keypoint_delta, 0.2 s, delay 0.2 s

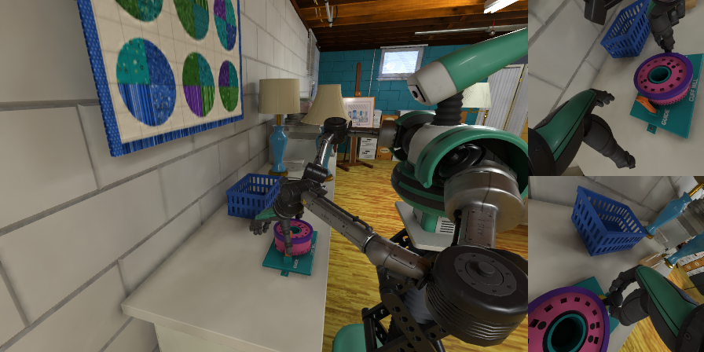R 124 445 823, 0 100 0, -24 0 97, 22, tips 9 29 123, 25 64 125, 7 68 125, -10 43 56, -22 42 51. L 29 415 600, 0 100 -1, 56 -1 -83, 96, tips 15 17 120, 21 -111 122, 4 -112 123, -12 -112 118, -28 -109 99. Base. Camera 548, 0 34 94, 100 1 0

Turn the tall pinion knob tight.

R502500501488501513514501485t512527490i497487495m499484494r500500500l501500500 L502499500499499501499499501t500500500m501500500r500500500l500500500 B500500500
